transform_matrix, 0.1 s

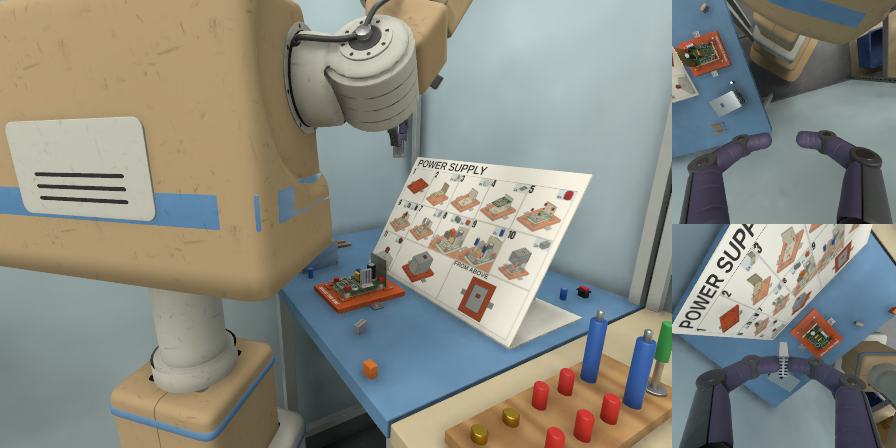R 388 -256 302, 7 -2 -100, -99 8 -7, 4, tips 0 -11 129, 0 9 130. L 264 139 379, 0 0 -100, -51 86 0, 25, tips 0 21 130, 0 -20 130. Base. Camera -386 -371 350, 91 31 -27, 31 -95 -3
right matrix: -0.082 -0.994 0.067 0.388 -0.996 0.081 -0.025 -0.256 0.019 -0.069 -0.997 0.302; gripper: 0.004; thumb: 0.000 -0.011 0.129; index: 0.000 0.009 0.130
left matrix: -0.861 -0.508 -0.003 0.264 -0.508 0.861 0.004 0.139 0.000 0.004 -1.000 0.379; gripper: 0.025; thumb: 0.000 0.021 0.130; index: 0.000 -0.020 0.130
base: 0.000 0.000 0.000

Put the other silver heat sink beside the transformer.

right matrix: 0.135 -0.990 0.044 0.361 -0.991 -0.135 -0.009 -0.212 0.015 -0.043 -0.999 0.273; gripper: 0.000; thumb: 0.000 -0.007 0.127; index: 0.000 0.003 0.126
left matrix: -0.861 -0.508 -0.002 0.264 -0.508 0.861 0.002 0.139 0.000 0.003 -1.000 0.379; gripper: 0.024; thumb: 0.000 0.022 0.130; index: 0.000 -0.021 0.131
